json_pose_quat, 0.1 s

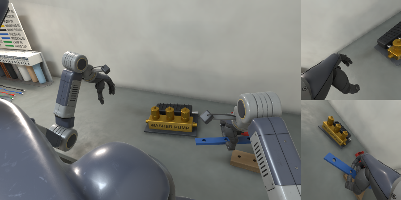R 492 -248 137, 0 0 -100, 87 49 0, 10, tips 18 29 106, 18 64 107, 6 45 63, -10 43 56, -22 42 51. L 512 287 178, 0 0 -100, -97 -26 0, 70, tips 15 -4 124, 23 -89 125, 7 -89 125, -10 -40 66, -21 -39 60. Base. Camera -1 -334 594, 69 51 -51, 54 -84 -11
{"right": {"position": [0.492, -0.248, 0.137], "rotation": [0.001, 0.504, 0.864, -0.002], "gripper": 0.010, "thumb": [0.018, 0.029, 0.106], "index": [0.018, 0.064, 0.107], "middle": [0.006, 0.045, 0.063], "ring": [-0.010, 0.043, 0.056], "little": [-0.022, 0.042, 0.051]}, "left": {"position": [0.512, 0.287, 0.178], "rotation": [0.002, 0.792, -0.610, 0.000], "gripper": 0.070, "thumb": [0.015, -0.004, 0.124], "index": [0.023, -0.089, 0.125], "middle": [0.007, -0.089, 0.125], "ring": [-0.010, -0.040, 0.066], "little": [-0.021, -0.039, 0.060]}, "base": [0.000, 0.000, 0.000]}

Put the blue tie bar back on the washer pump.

{"right": {"position": [0.513, -0.201, 0.141], "rotation": [-0.001, 0.523, 0.852, 0.000], "gripper": 0.000, "thumb": [0.018, 0.039, 0.102], "index": [0.020, 0.053, 0.102], "ring": [-0.010, 0.042, 0.056], "little": [-0.021, 0.042, 0.051]}, "left": {"position": [0.512, 0.287, 0.177], "rotation": [0.002, 0.792, -0.611, 0.001], "gripper": 0.071, "index": [0.023, -0.090, 0.125], "middle": [0.007, -0.090, 0.125], "ring": [-0.010, -0.040, 0.065], "little": [-0.021, -0.039, 0.059]}}
